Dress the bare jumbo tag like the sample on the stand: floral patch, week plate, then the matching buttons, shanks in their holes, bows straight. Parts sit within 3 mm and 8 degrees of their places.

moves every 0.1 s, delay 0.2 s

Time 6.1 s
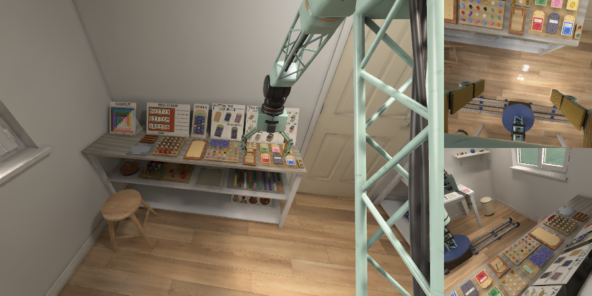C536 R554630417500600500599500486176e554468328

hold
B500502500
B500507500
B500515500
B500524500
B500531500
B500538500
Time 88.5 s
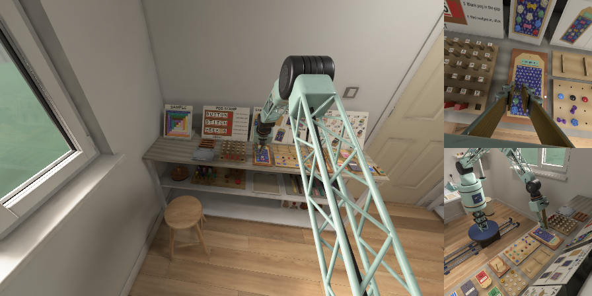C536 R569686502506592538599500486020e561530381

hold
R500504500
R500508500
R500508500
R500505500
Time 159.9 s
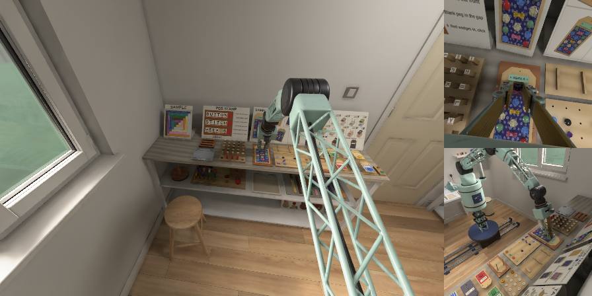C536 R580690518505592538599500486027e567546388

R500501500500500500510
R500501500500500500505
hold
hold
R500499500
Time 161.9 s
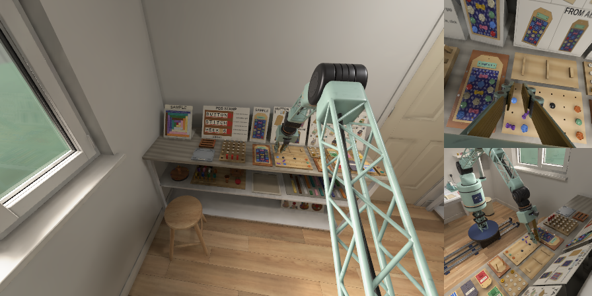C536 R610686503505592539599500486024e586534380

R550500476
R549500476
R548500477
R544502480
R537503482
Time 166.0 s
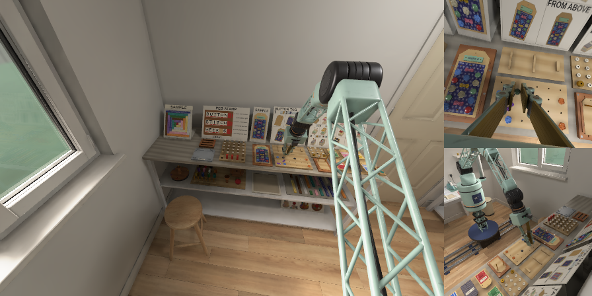C536 R617686500506592538599500485017e592533378

R452500523
R452501522
R452500523
R453499522
R458501520
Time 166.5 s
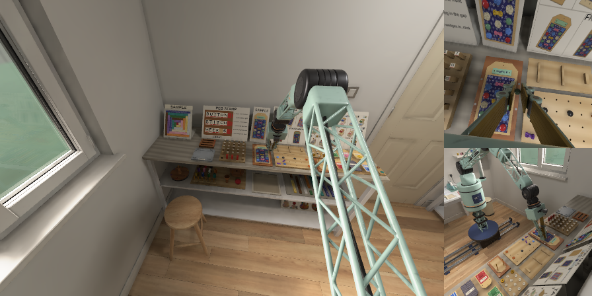C536 R594686511506593537599500485017e576539384

R466501516
R475501512
R485503507
R493503504
R498502501
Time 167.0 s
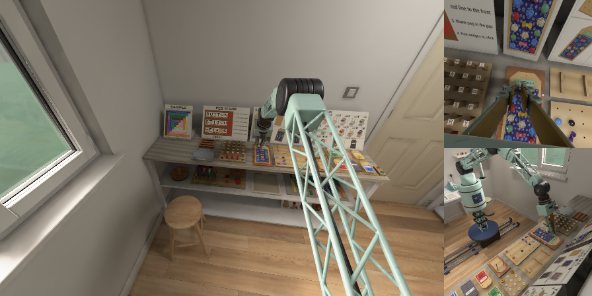C536 R573686521506592538599499485017e563546388

R500501500
hold
R500500500
hold
R500501500
R499504500
R499507500
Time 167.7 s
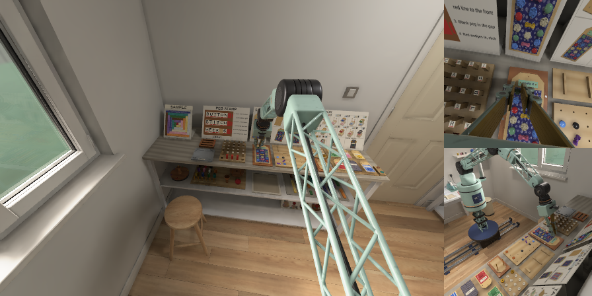C536 R572687521506592539599500486017e562547388

R500507501
R500505500
R500504500
R500504500
R500503500
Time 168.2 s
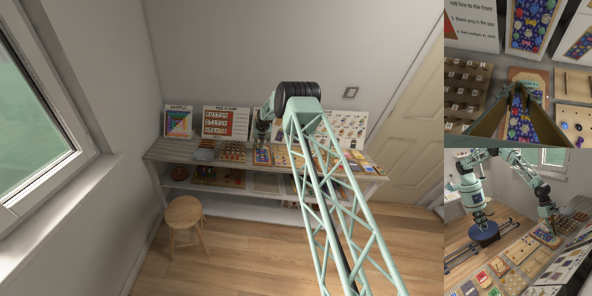C536 R572690522506592538599500486017e562549389

R500502500
hold
R500501500
hold
hold
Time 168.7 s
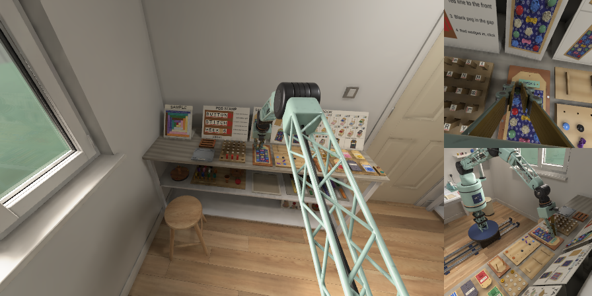C536 R572691522506592538599500486017e562550389

hold
R500501500500500500510
R500501500500500500505
hold
hold
R500498500
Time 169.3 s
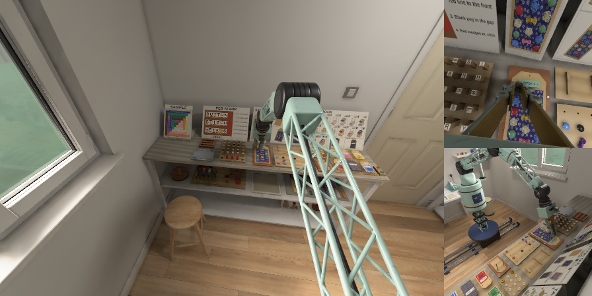C536 R572691522506592539599500486019e562550389

R500495500
R500492500
R501491499
R504492496500500500504
R508493492
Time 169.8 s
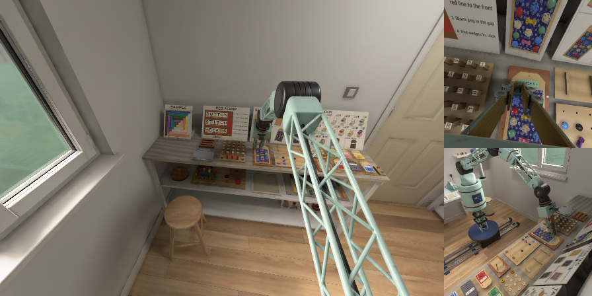C536 R572689522506592539599500486022e562549389

R515495485
R523498476
R531499468
R536498464
R537499462
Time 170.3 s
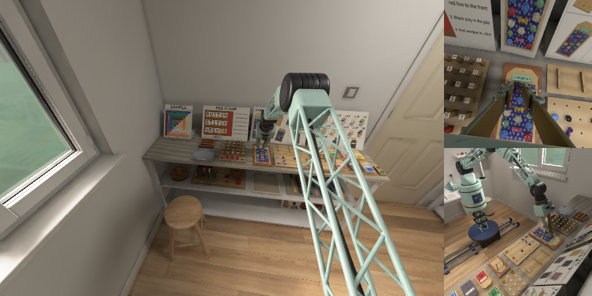C536 R577687517506592539599500486026e566541386

R537500461
R538500460
R538500461
R536501464
R530502469
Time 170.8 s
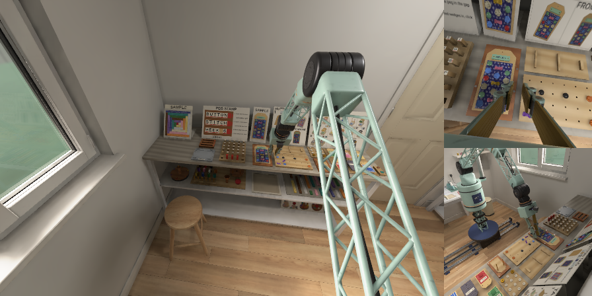C536 R597686495506591540599500486026e579526377

R523504476
R515505483
R508504491
R503501497
hold
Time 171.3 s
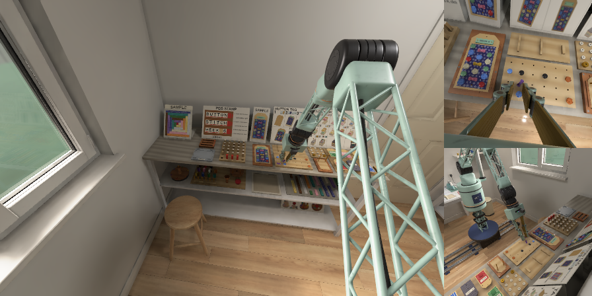C536 R612687480505592540599500486026e589520372

hold
R500504500
R501508500
R501509500
R500507499
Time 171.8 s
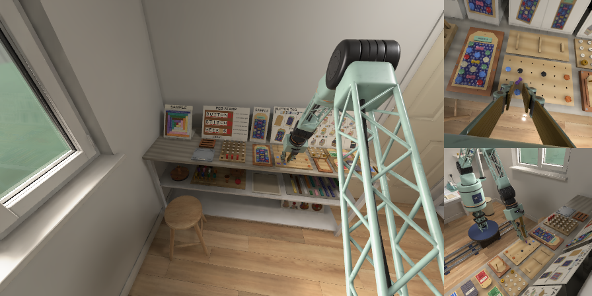C536 R613688479505592539599500486026e589520372

R499504499
R500503500
hold
hold
R500500500500500500491
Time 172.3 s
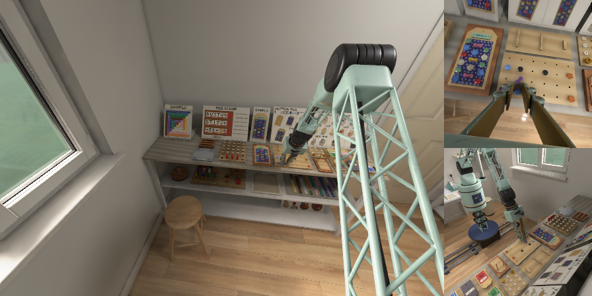C536 R613691479506592539599500486026e590522373

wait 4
R500500500500500500496
hold
hold
R500497500
R500493500
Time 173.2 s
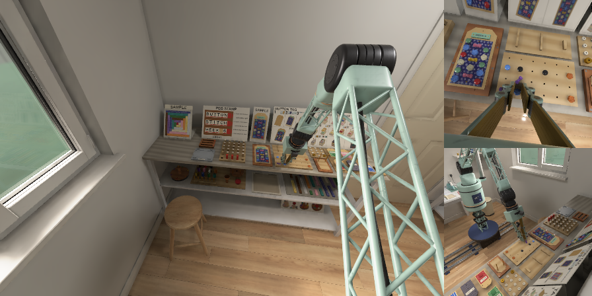C536 R613691479506592539599500486020e590523373

R499490501
R498490502
R496492507
R492493513
R485496523
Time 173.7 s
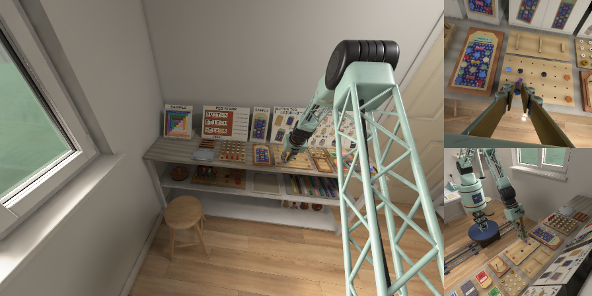C536 R612687480506592539599500486020e589520372

R480497533
R476499541
R473500545
R471500546
R472501546
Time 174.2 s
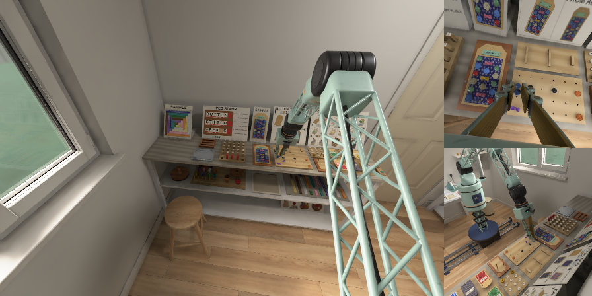C536 R603685495505593537599500486020e583527377

R475501541
R479501535
R485501524
R491502515
R495503507
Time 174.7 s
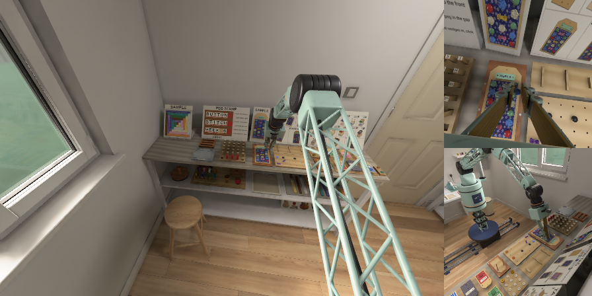C536 R590686517506593537599499485020e574543386

R498503502
R500502500
hold
hold
hold
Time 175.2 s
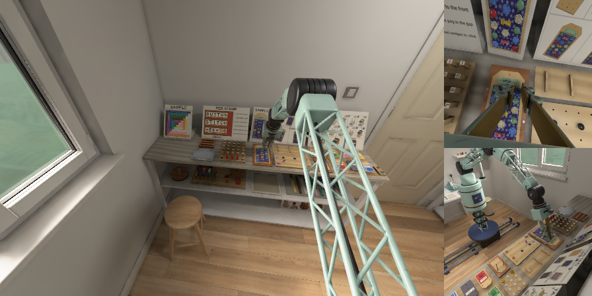C536 R588687519506592539599500486020e572546387

R500503500
R500507500
R500508500
R500505500
R500503500
